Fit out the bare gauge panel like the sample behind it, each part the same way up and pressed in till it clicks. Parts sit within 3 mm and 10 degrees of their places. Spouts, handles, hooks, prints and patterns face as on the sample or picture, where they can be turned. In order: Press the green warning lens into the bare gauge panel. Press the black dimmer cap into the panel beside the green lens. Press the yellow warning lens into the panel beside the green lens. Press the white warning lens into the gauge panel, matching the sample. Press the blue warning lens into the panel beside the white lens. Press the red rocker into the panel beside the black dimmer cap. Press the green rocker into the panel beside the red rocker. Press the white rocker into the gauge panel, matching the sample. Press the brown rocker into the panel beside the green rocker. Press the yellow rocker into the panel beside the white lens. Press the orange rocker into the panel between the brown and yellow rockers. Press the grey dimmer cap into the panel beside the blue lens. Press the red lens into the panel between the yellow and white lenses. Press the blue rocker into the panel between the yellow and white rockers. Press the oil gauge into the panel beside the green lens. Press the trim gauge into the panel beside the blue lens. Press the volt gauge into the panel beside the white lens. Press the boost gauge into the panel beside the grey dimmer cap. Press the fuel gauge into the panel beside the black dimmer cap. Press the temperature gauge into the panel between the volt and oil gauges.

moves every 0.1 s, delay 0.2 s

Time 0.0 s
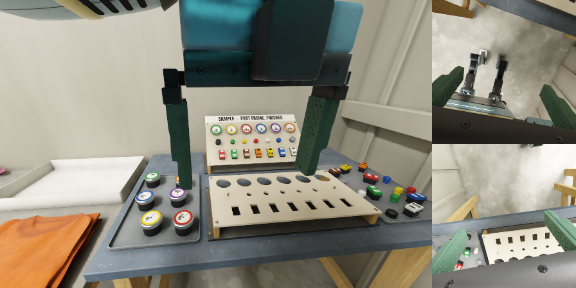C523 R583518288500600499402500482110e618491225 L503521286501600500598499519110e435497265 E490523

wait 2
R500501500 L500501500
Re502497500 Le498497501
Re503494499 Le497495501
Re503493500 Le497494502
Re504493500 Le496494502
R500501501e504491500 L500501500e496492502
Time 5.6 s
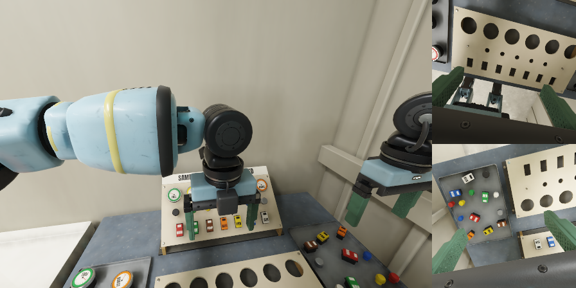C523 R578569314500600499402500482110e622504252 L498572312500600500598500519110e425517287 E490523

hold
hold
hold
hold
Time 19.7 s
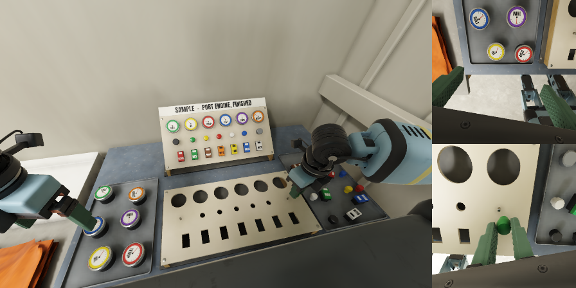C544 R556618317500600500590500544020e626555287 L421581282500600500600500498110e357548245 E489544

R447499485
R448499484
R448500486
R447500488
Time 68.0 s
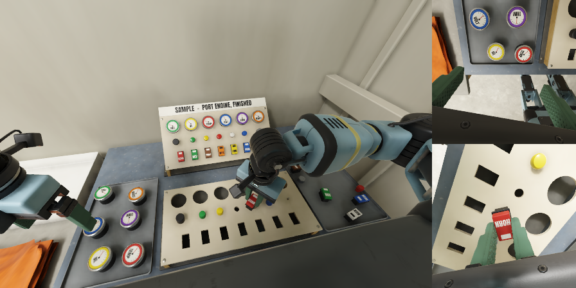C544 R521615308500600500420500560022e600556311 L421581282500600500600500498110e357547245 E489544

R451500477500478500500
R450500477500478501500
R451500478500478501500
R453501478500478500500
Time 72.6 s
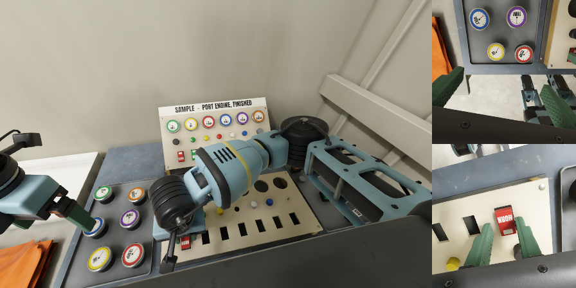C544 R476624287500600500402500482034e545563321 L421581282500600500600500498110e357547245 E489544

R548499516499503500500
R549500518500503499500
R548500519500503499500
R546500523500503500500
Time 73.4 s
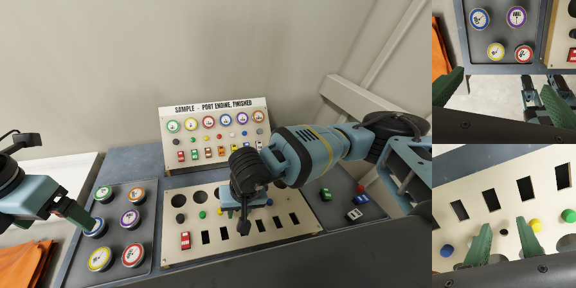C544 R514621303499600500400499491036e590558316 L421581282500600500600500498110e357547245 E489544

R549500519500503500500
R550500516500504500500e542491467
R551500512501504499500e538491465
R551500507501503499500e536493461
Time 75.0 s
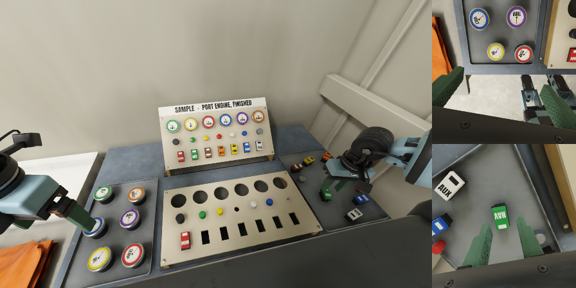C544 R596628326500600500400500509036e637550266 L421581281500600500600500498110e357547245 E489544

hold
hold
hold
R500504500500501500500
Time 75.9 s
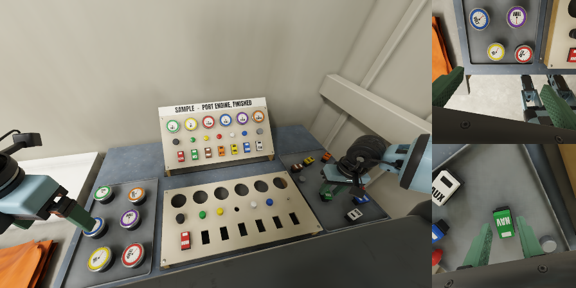C544 R596634326501600500401501513036e637551268 L421581281500600500600500498110e357547245 E489544

hold
R500500500500500500473
hold
hold
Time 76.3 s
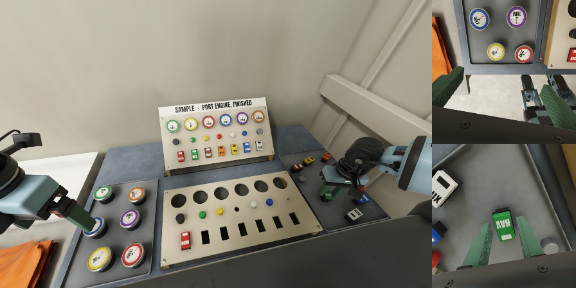C544 R596636327501600500401501512036e637552268 L421581282500600500600500498110e357547245 E489544

hold
R500498500
R500488500
R499476500
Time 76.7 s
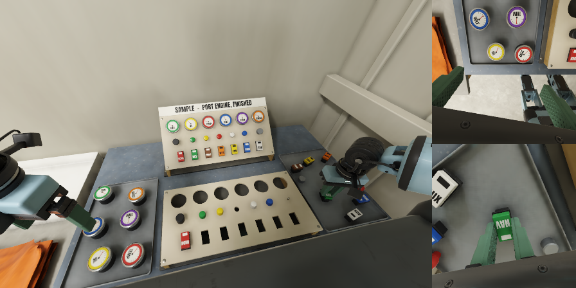C544 R597636327501600500401501513022e636552268 L421581281500600500600500498110e357547245 E489544

R494464499
R488458496500498500500
R472466490500497501500
R457479485500496500500
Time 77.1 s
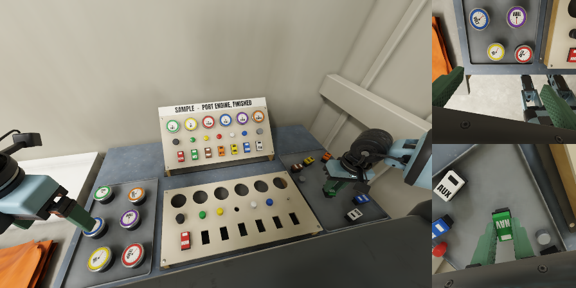C544 R595626326500600500401500512022e637550266 L421581281500600500600500498110e357547245 E489544

R449490483500496500500
R447497484499496500500e489500530
R446500488499496501500
R446500494500496501500
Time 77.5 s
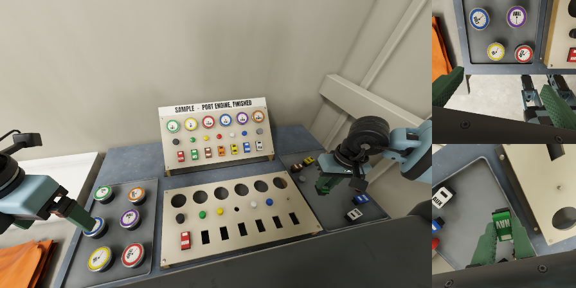C544 R579615321501600501400500507022e636550270 L421581282500600500600500498110e357547245 E489544

R445500496500496501500
R444500496500496500500
R444500493500496500500
R446500489500496501500e458503540
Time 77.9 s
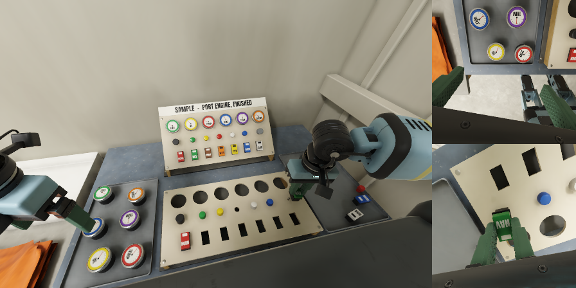C544 R555615316500600500400500501022e626550288 L421580281500600500600500498110e357547244 E489544

R447500484500496501500e456502536
R448500480500496501500e453503534
R450501476499496500500e451505530
R452500473499496500500e448506526
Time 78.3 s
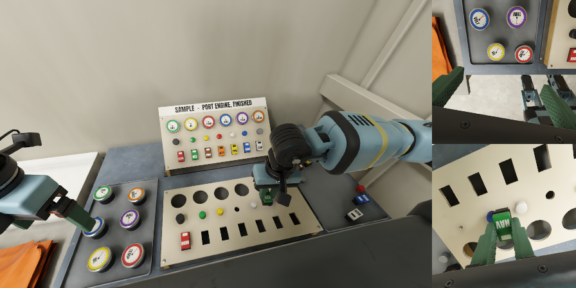C544 R531615312500600500400500495022e607552307 L421580282500600500600500498110e357547245 E489544

R454499469500496501500e447505521
R457501466500495501500e445506518
R456501472500495500500e444505513
R456503479500496500500
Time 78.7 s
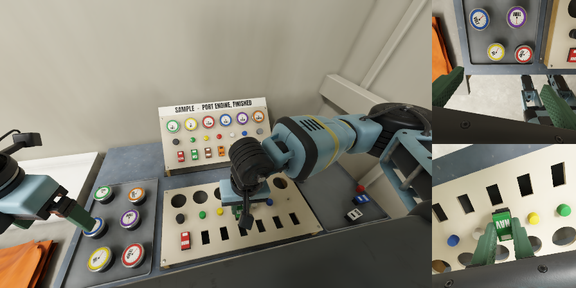C544 R510615300500600500401500489022e584554319 L421581281500600500600500498110e357547245 E489544

R463507486500497501500
R474512491500497501500
R487511496
R497508498500498500500
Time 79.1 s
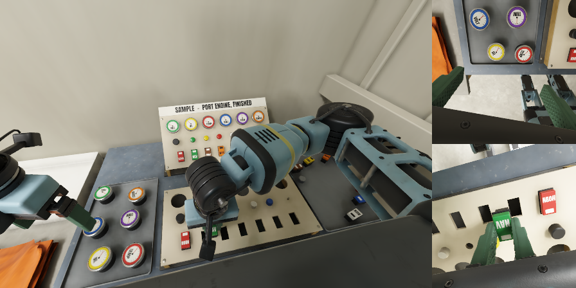C544 R492617291500600500402500482022e562557323 L421581282500600500600500498110e357547245 E489544

R500505500
hold
hold
hold
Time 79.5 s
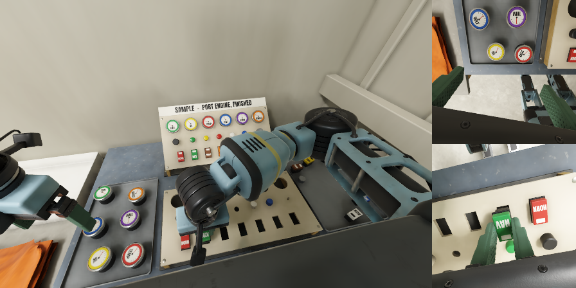C544 R488621289500600500402500480022e557560322 L421581282500600500600500498110e357547245 E489544

R500502500500501500500
R500505500500502500500
R500506500
R500507500
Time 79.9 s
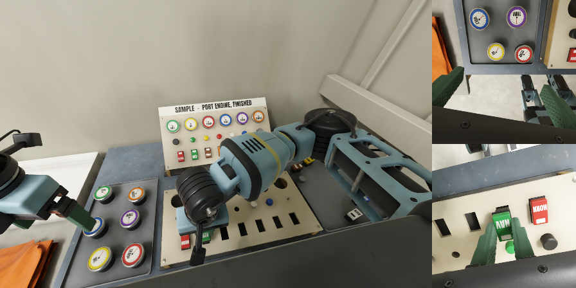C544 R488621289500600500402500481022e557560322 L421581282500600500600500498110e357547245 E489544

R500511500
R500515500
R500519500
R500515500
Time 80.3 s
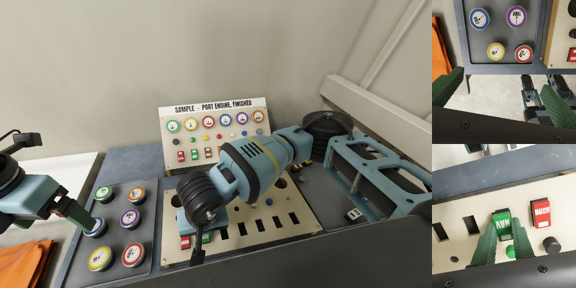C544 R488625290500600500402500481022e557561322 L421581282500600500600500498110e357547245 E489544

R500512500
hold
hold
hold
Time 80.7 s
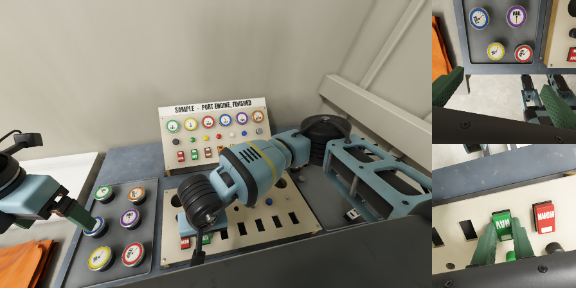C544 R488628290500600500402500481022e557564322 L421581282500600500600500498110e356548245 E489544

R500505500
R500499500
R500498500
hold
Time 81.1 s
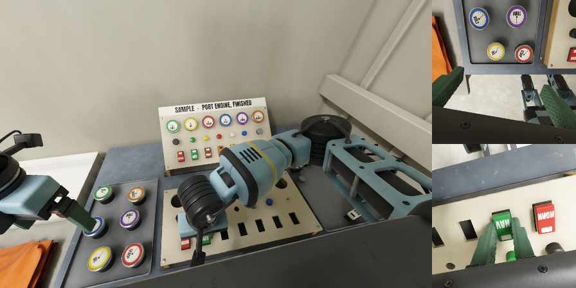C544 R488628289500600500402500481022e557564322 L421581281500600500600500498110e357548245 E489544

hold
hold
R500500500
hold
hold
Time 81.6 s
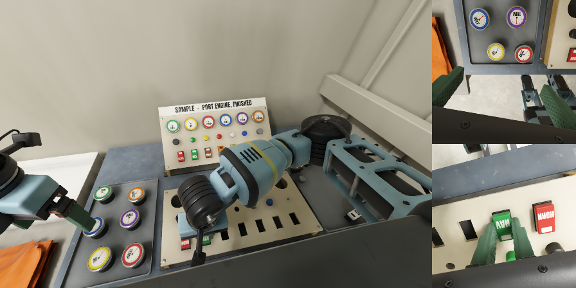C544 R488628289500600500402500481022e557564322 L421580282500600500600500498110e357547245 E489544

hold
R500500500500500500511
hold
hold
hold
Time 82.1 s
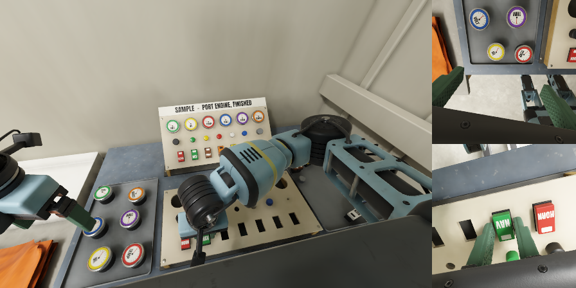C544 R488628289500600500402500481032e557564322 L421581282500600500600500498110e357547245 E489544

hold
R503493500500503500500
R507484501500507500503
R521484504500510500500
R537490508499512500500
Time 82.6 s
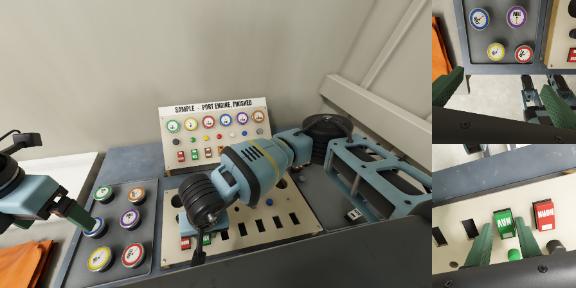C544 R489625289500600500401500484034e558563322 L421581282500600500600500498110e357547245 E489544

R543495518499514500500
R541499529500514500500
R541500533500514500500
R542500532500514500500
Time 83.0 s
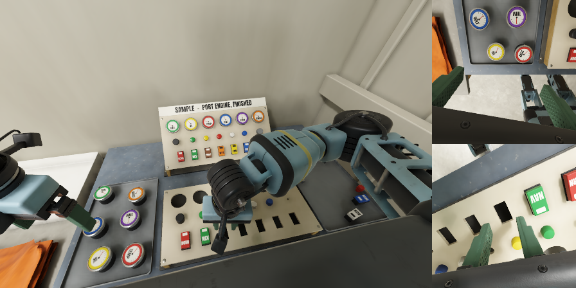C544 R504621295500600500400500504036e574560321 L421581282500600500600500498110e356547245 E489544

R544500529500514500500
R547501526500514499500
R549501521500514499500
R550500517500514500500e544491468
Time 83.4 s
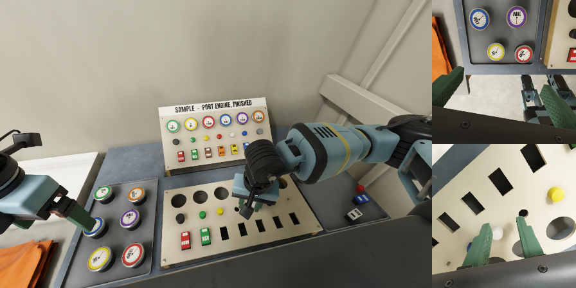C544 R523621309499600500403500525036e597558313 L421581282500600500600500498110e357547244 E489544

R551500513500514500500e542490465
R552500510500514499500
R553501506500514499500
R553501502500514500500
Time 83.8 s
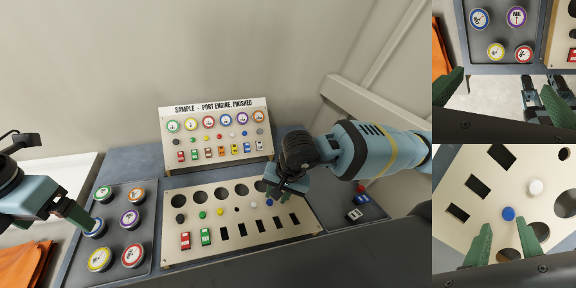C544 R546621315500600499411500545036e617554298 L421580281500600500600500498110e357547244 E489544

R553500498500514500500
R552500494500514499500
R552500490500514499500
R551500486500514500500
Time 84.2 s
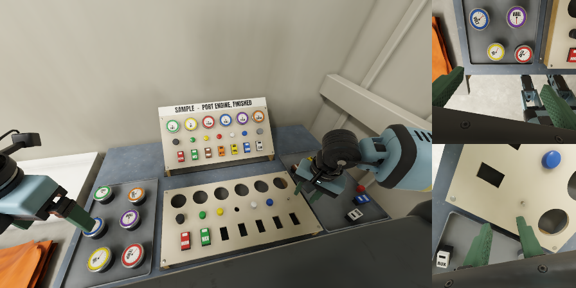C544 R569621316499600499423500563036e632552279 L421580281500600500600500498110e357547244 E489544

R550500482500514500500
R549501480500514500500
R548504486500514499500e506494457
R546508495500514499500e503498469
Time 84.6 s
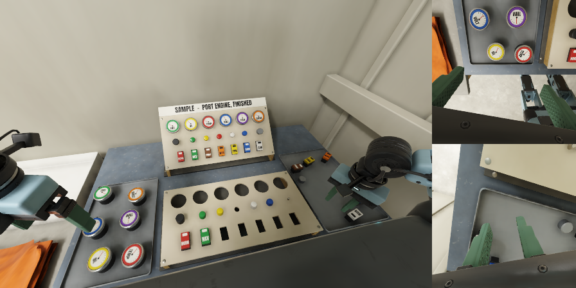C544 R591621309499600499438500578036e640548256 L421580281500600500600500498110e357547244 E489544

R536515500500513500500
R524521502500511500500
R512519502500508499500
R504513501500505499500
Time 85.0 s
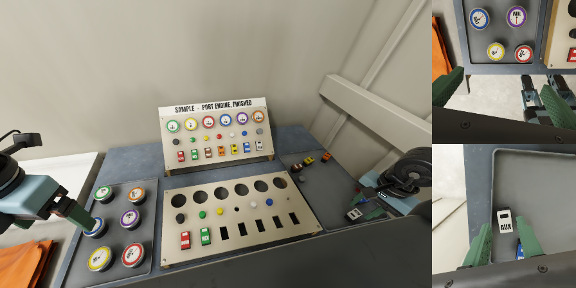C544 R609627307499600500455500589036e641546242 L421581282500600500600500498110e357547245 E489544

R500506500
R499502500500501500500
hold
R500500500
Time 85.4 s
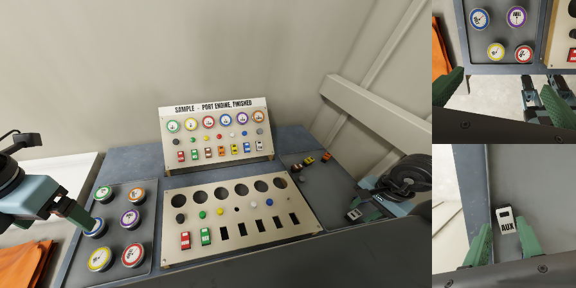C544 R611631307500600500461500592036e641546244 L421581282500600500600500498110e357547245 E489544

hold
R500503501
R500508502
R500510502
R499509501500500500473
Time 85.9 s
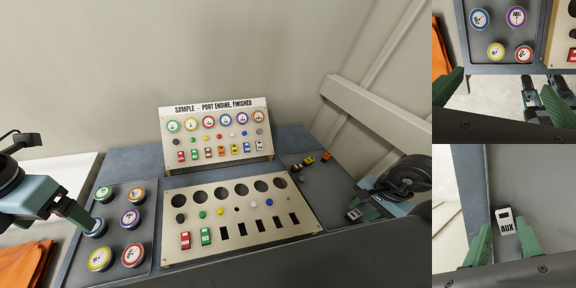C544 R610632308500600500462500592036e641546244 L421581282500600500600500498110e357547245 E489544

R499505500
hold
hold
hold
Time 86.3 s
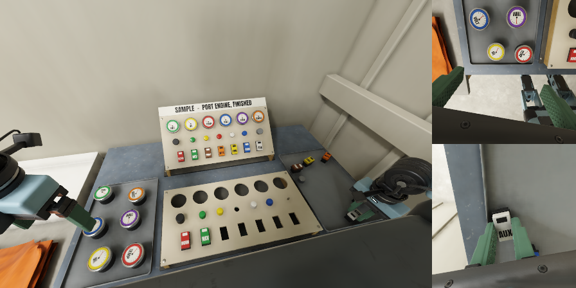C544 R610635308500600499462500592022e641547246 L421581282500600500600500498110e357547245 E489544

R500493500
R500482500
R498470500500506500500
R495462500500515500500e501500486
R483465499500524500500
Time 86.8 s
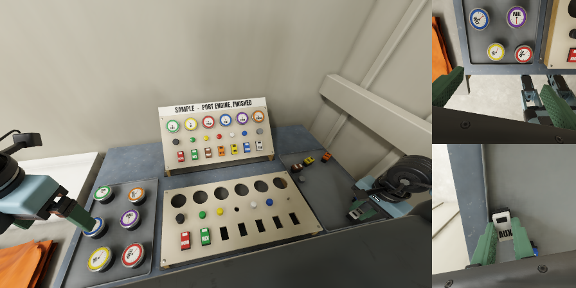C544 R610632308500600500462500592022e641546245 L421581282500600500600500498110e357547244 E489544

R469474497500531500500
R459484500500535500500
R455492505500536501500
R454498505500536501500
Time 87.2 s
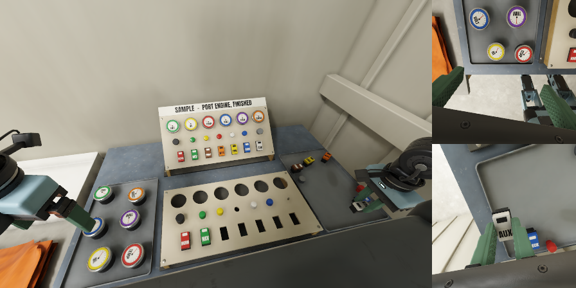C544 R603617307500600500494500600022e641546243 L421580281500600500600500498110e357547245 E489544

R453500501500536501500
R453500497500535500500
R454500494500535500500
R455502492500536501500
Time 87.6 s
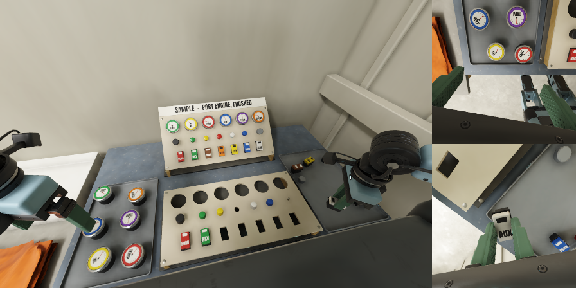C544 R583615308500600500547500588022e640548257 L421580281500600500600500498110e357547244 E489544

R458504490500536501500e484504538
R467507490500533501500
R477510493500529501500
R488512495499522500500
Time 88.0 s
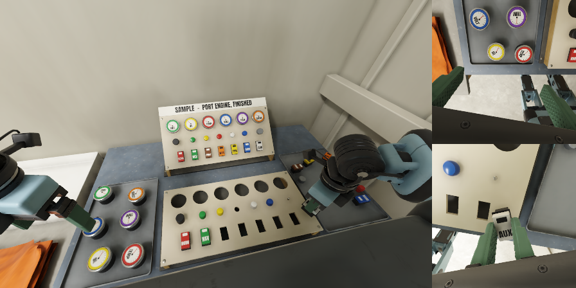C544 R563616305500600500585500553022e634551275 L421580281500600500600500498110e357547245 E489544

R496508498500514500500
R500504500
R500502500500502500500
hold
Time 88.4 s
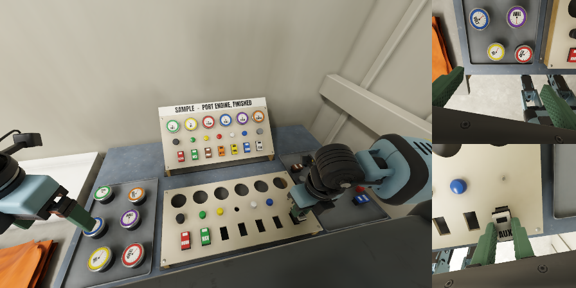C544 R557620303500600500598500522022e630553282 L421581282500600500600500498110e357547245 E489544

hold
R499502499500501500500
R499504499500502500500
R499505499
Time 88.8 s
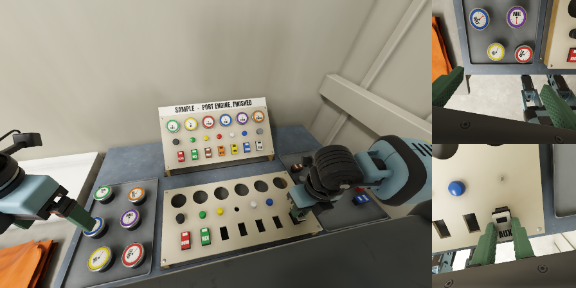C544 R557621303500600500598500520022e630553282 L421581282500600500600500498110e357547245 E489544

R499507499
R500511500
R500516500
R500522500
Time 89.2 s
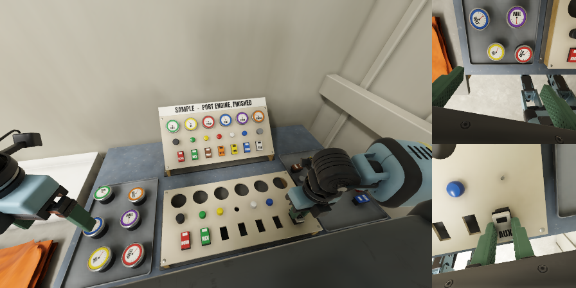C544 R557623303500600500598500518022e629554283 L421581282500600500600500498110e357547245 E489544

R500519500
R500512500
hold
hold
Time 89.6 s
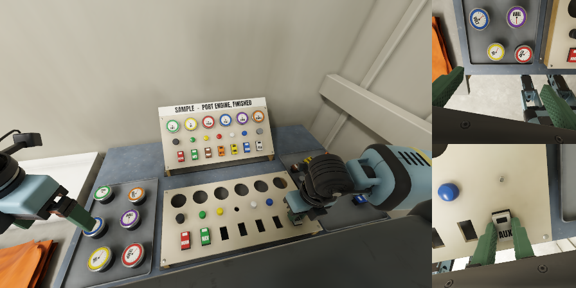C544 R557628303500600500598500518022e629556283 L421581282500600500600500498110e357547245 E489544

hold
R500505500
R500499500
R500498500
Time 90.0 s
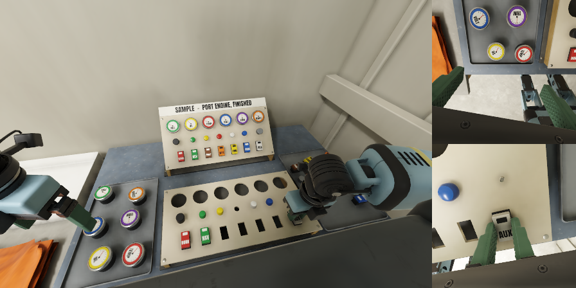C544 R557628303501600500598499518022e629556284 L421581282500600500600500498110e357548245 E489544

hold
hold
hold
R500500500500500500500
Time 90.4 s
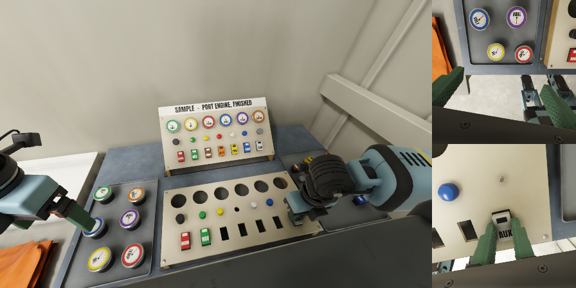C544 R557627302500600500598500518022e629556283 L421580281500600500600500498110e357547244 E489544

hold
hold
hold
R500500500500500500511
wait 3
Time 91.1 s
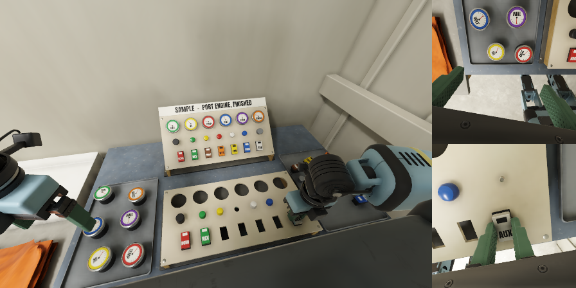C544 R557628303500600500598500518027e629556283 L421581282500600500600500498110e357547245 E489544

R500500500
R501493502
R503484506500500501520
R509484519
R515490534
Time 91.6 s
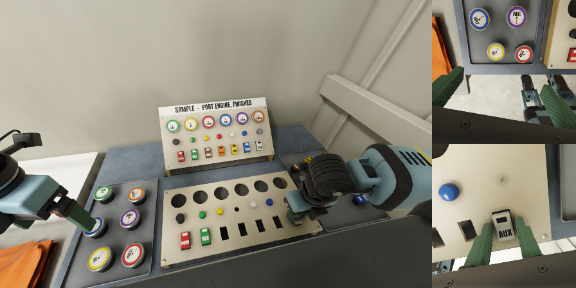C544 R557626303500600500598500518033e629555283 L421581282500600500600500498110e357547245 E489544

R519496543499499499500
R521499547
R521500547500499500500
R521500547
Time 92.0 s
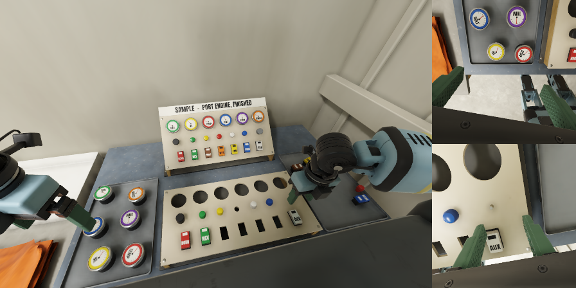C544 R563621316500600500598500519053e630553282 L421581282500600500600500498110e357547245 E489544

R521500547
R521501547501499500500e490498515
R520504547
R519508545
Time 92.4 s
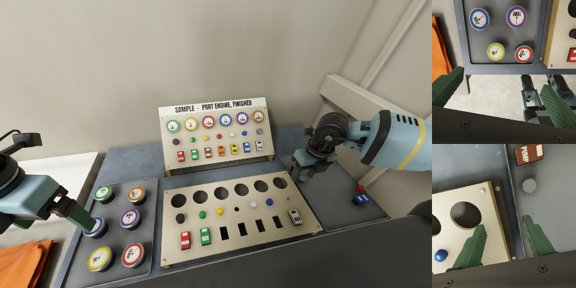C544 R572621337499600499598501520053e628553286 L421581282500600500600500498110e357547245 E489544

R515516533500499499500
R510521521
R505519510
R501512503
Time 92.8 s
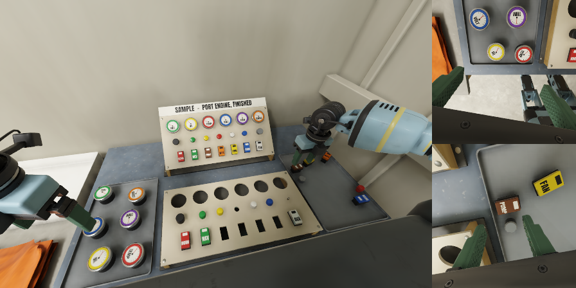C544 R580625355499600499598501521053e622554293 L421581282500600500600500498110e357547245 E489544

R500507500
hold
hold
hold
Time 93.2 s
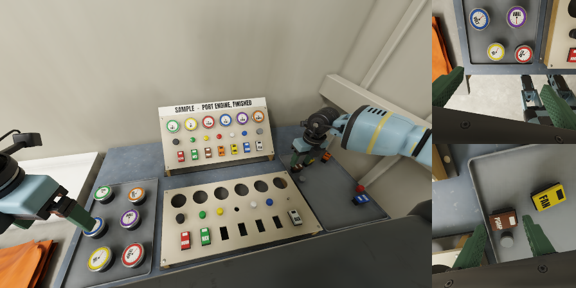C544 R581631358500600500598500521053e620556295 L421581282500600500600500498110e357547245 E489544

R499504499
R498509499
R499511499
R500509500500500500472
R500505500
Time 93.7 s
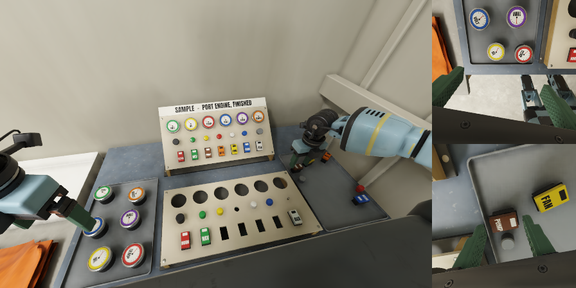C544 R581633358500600500598500521053e620557295 L421581282500600500600500498110e357547245 E489544

hold
hold
R500499500
R500489500
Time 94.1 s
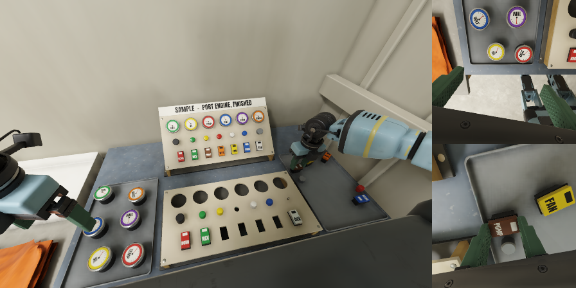C544 R581635358500600500598500521039e619558295 L421581282500600500600500498110e357547245 E489544

R500477500500499500500
R496464497500495500500
R490458491500490500500
R478466481500485500500
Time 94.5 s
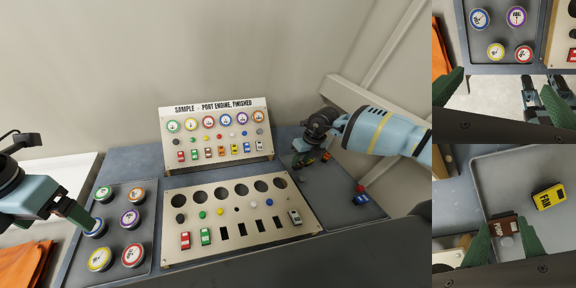C544 R581629357500600500597500523039e620556295 L421581282500600500600500498110e357547245 E489544

R466479472500481500500
R459490467499479500500e498495503
R457496466499478501500e495496506
R457499465500478501500
